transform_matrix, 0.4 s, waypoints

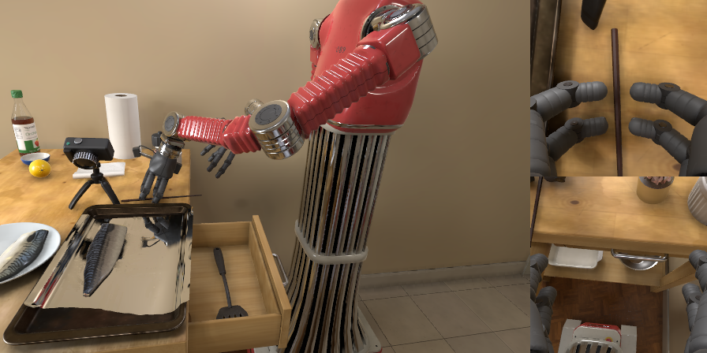R 429 -111 199, 67 7 -74, 12 -99 1, 126, tips 18 -74 147, 18 74 147, -18 74 147, -18 -74 147. L 620 43 151, 43 3 -90, 6 -100 0, 18, tips 18 17 131, 18 -17 130, -18 -17 130, -18 18 130. Camera 483 948 610, -21 -90 -39, -98 20 7
right matrix: 0.736 0.118 0.667 0.429 0.093 -0.993 0.073 -0.111 0.671 0.008 -0.742 0.199; gripper: 0.126; thumb: 0.018 -0.074 0.147; index: 0.018 0.074 0.147; middle: -0.018 0.074 0.147; ring: -0.018 -0.074 0.147
left matrix: 0.902 0.062 0.427 0.620 0.057 -0.998 0.026 0.043 0.427 0.001 -0.904 0.151; gripper: 0.018; thumb: 0.018 0.017 0.131; index: 0.018 -0.017 0.130; middle: -0.018 -0.017 0.130; ring: -0.018 0.018 0.130

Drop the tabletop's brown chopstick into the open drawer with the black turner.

right thumb: 0.018 -0.073 0.147; index: 0.018 0.074 0.146; ring: -0.018 -0.073 0.147
left matrix: 0.902 0.062 0.427 0.620 0.057 -0.998 0.025 0.042 0.428 0.002 -0.904 0.151; gripper: 0.006; thumb: 0.018 0.013 0.131; index: 0.018 -0.009 0.130; middle: -0.018 -0.009 0.130; ring: -0.018 0.010 0.130
